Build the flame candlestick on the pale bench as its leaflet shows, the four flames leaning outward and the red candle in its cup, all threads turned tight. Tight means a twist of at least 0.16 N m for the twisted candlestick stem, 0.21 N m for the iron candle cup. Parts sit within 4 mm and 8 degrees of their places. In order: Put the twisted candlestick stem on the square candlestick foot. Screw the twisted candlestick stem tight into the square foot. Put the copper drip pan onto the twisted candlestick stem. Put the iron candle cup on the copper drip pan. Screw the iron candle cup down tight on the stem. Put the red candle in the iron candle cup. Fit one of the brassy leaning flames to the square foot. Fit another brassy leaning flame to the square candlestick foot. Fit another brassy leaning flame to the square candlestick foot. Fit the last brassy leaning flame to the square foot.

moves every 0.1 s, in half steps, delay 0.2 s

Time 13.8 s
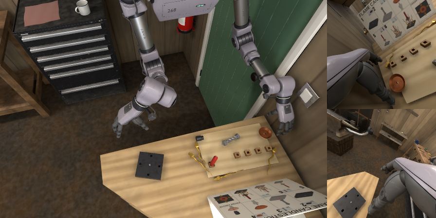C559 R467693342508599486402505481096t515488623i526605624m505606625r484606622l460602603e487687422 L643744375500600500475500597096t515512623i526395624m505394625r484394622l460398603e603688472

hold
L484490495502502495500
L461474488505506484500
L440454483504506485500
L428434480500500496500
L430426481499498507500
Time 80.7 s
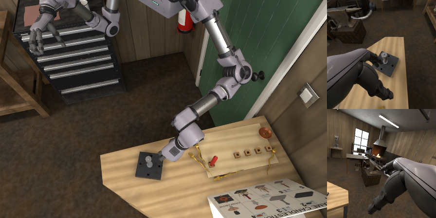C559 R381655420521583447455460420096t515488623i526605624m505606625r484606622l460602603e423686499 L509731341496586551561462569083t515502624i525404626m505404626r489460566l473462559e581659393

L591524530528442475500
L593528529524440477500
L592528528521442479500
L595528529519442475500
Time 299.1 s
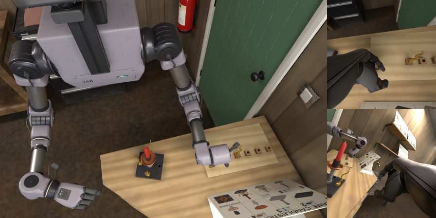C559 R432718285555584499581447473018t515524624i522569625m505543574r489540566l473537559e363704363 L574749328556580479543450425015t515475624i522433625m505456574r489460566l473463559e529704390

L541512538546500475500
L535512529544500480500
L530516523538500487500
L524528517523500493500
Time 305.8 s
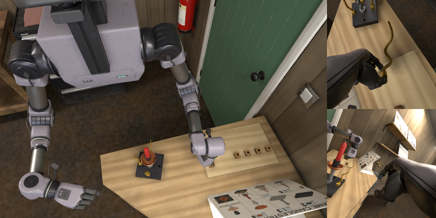C559 R432718285555584499581447474018t515524624i522569625m505543574r489540566l473537559e363704363 L554754338552580529574441532003t515466624i522441625m505455563r488457555l472460551e528703405

L446500487485460519500
L447500488487460518500
L447500488487458520500
L447500488491458522500
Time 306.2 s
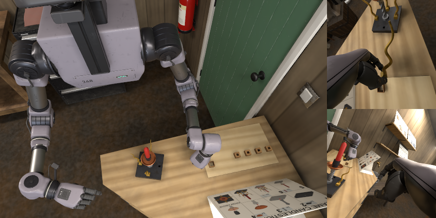C559 R432718285555584499581447473018t515524624i522569625m505543574r489540566l473537559e363704363 L542754335532589533566455560003t515466624i522441625m505455563r488457555l472460551e526703410

L447500488492460524500
L449500488492462524500
L448502490495460525500t505477491
L453502490496462527500
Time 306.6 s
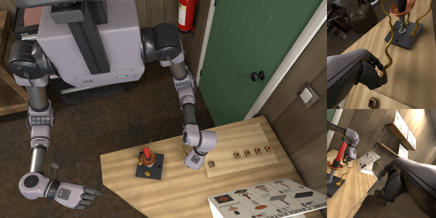C559 R432718285555584499581447474018t515524624i522569625m505543574r489540566l473537559e363704363 L530755332506594532550469581003t515466624i522441625m505455563r488457555l472460551e523703414

L453502490496462529500
L455502491499464530500
L458502492501464529500
L461504493501464529500
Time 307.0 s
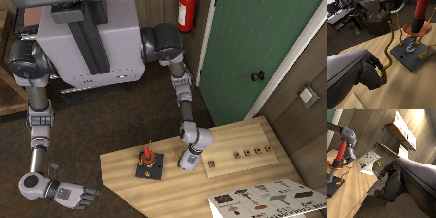C559 R432718285555584499581447473018t515524624i522569625m505543574r489540566l473537559e363704363 L518755330478594527530480593003t515466624i521441625m505455563r488457555l472460551e520702418

L462504495502464530500
L464506496504466531500
L465506497506468530500
L465510497506468530500
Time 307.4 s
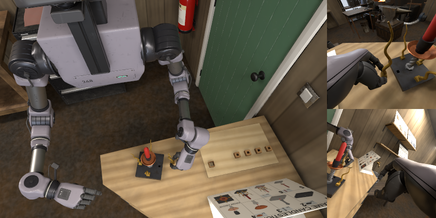C559 R432718285555584499581447473018t515524624i522569625m505543574r489540566l473537559e363704363 L508756328452585520509482598003t514466624i521441625m505455563r488457555l472460551e517702421

L466514499507470528500
L467516501505476524500
L463522503503486514500
L464528504
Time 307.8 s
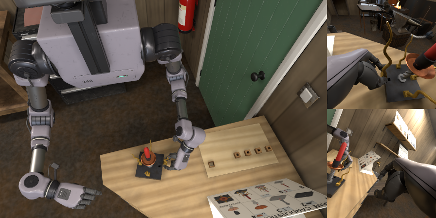C559 R432718285555584499581447473018t515524624i522569625m505543574r489540566l473537559e363704363 L500757327431572510491477597003t514466624i521441625m505455563r488457555l472460551e513701424

L477518503
L494506501500500500500
hold
hold
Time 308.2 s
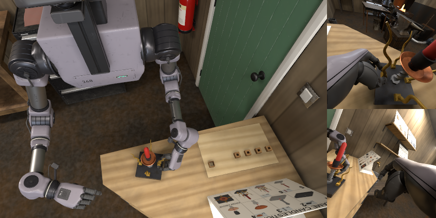C559 R431718285555584499581447473018t515524624i522569625m505543574r489540566l473537559e363704363 L494762328428569508488476596003t514466624i521441625m505455563r488457555l472460551e506702424

hold
hold
hold
L500500500496502500500
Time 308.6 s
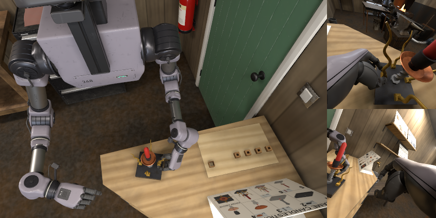C559 R432718285555584499581447473018t515524624i522569625m505543574r489540566l473537559e363704363 L494762328428569508488476596003t514466624i521441625m505455563r488457555l472460551e506702424

L502504499487506500500
L503508501487508500500
L502510499493504499500
L499510498
L500510500
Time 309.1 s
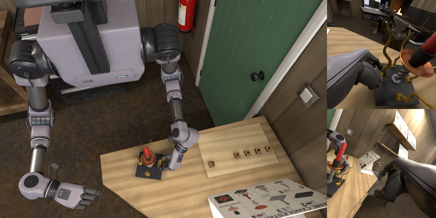C559 R432718285555584499581447473018t515524624i522569625m505543574r489540566l473537559e363704363 L494763328428569506492483598003t514466624i521441625m505455563r488457555l472460551e508702424

L501510502
L500510500
L500512500
L500512500
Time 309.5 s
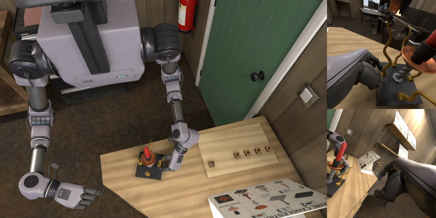C559 R432718285555584499581447473018t515524624i522569625m505543574r489540566l473537559e363704363 L494765328428570506491483598003t514466624i521441625m505455563r488457555l472460551e508702423

L500512500
L500510500
L500508500
L500500500
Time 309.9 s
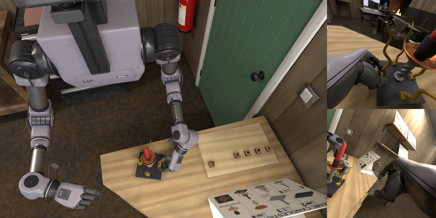C559 R432718285555584499581447473018t515524624i522569625m505543574r489540566l473537559e363704363 L494768328428570506491483598003t515466624i521441625m505455563r488457555l472460551e508702422

hold
hold
hold
hold
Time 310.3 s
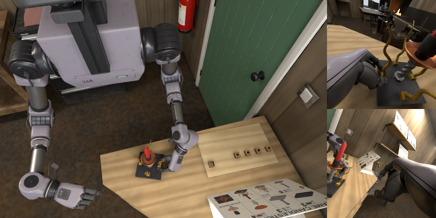C559 R432718285555584499581447473018t515524624i522569625m505543574r489540566l473537559e363704363 L494768328428570506491483598003t515466624i521441625m505455563r488457555l472460551e508702422

hold
Lt503483494i498516493
Lt501495499i500505499
Lt500501500i500499500
hold
Lt500501500
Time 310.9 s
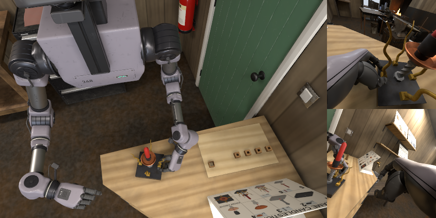C559 R432718285555584499581447474018t515524624i522569625m505543574r489540566l473537559e363704363 L494768328428570506491483598004t515467624i522440626m505455563r488457555l472460551e508702422

Lt500501500i500500499
Lt500503500i500497500
Lt500504500i500496500
Lt500504500i500497500
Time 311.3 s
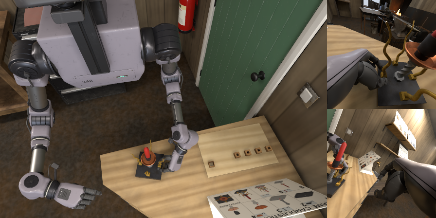C559 R432718285555584499581447473018t515524624i522569625m505543574r489540566l473537559e363704363 L494768328428570506491483598007t515468624i522438625m505455563r488457555l472460551e508702422

Lt500502500
hold
Lt500499500
hold
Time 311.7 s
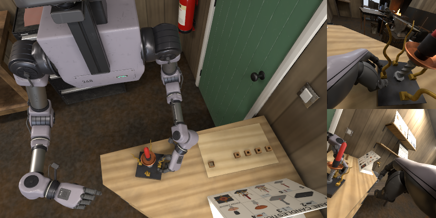C559 R432718285555584499581447473018t515524624i522569625m505543574r489540566l473537559e363704363 L494768328428570506491483598011t515472624i522436625m505455563r488457555l472460551e508702423

hold
L506494499
L527474496
L550458488t500501500m500501504r500502504l500501503
L570462470499502498500m500502507r500503506l501503505
L576478451499504498500m500502507r500503507l501502506
L567490442m500500506r500501506l500501505
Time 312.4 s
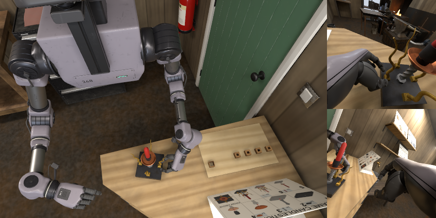C559 R432718285555584499581447473018t515524624i522569625m505543574r489540566l473537559e363704363 L502762326429570506492483598011t515472624i522435625m505456565r488459557l472460552e520701422

L559498444500500500500m500499504r500500504l500500504
L542502454501498502500m500499503r500499503
L532502466501496502500
L518500482r500500501
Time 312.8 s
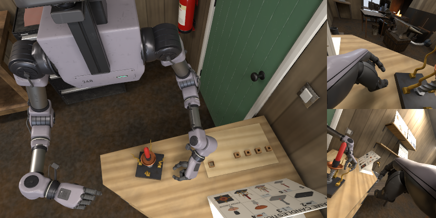C559 R432718285555584499581447473018t515524624i522569625m505543574r489540566l473537559e363704363 L516760314429570507493483598011t515472624i522435625m505457573r489460565l473462559e531701410

L506500495
hold
hold
hold
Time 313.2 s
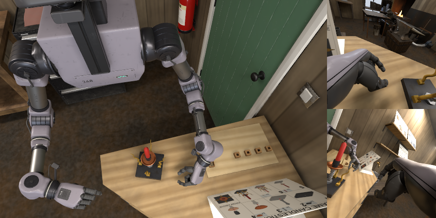C559 R432718285555584499581447473018t515524624i522569625m505543574r489540566l473537559e363704363 L519760311428569506492483598012t515472624i522435625m505456574r489460566l473462559e532701408

hold
hold
hold
hold
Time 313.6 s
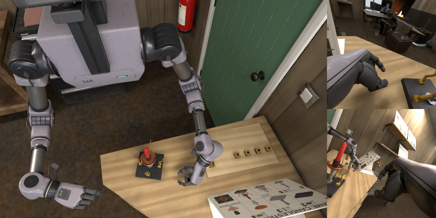C559 R432718285555584499581447473018t515524624i522569625m505543574r489540566l473537559e363704363 L519760311428569506491483598012t515472624i522435625m505456574r489460566l473462559e532701408

hold
hold
hold
hold
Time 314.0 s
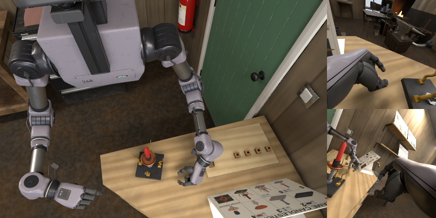C559 R432718285555584499581447473018t515524624i522569625m505543574r489540566l473537559e363704363 L519760311428569506491483598012t515472624i522435625m505456574r489460566l473462559e532701408

done
